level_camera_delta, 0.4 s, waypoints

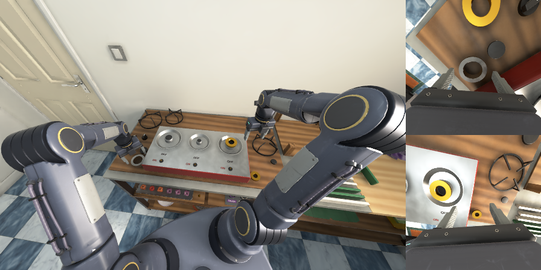R 258 520 440, 0 100 1, 99 0 14, 76. L -378 655 408, 0 100 0, 76 0 65, 90. Base. Head -18 49. Camera 1545, 0 75 66, 100 0 0

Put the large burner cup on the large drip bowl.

R500500500 L500533497500499500500 B500500500 E501500
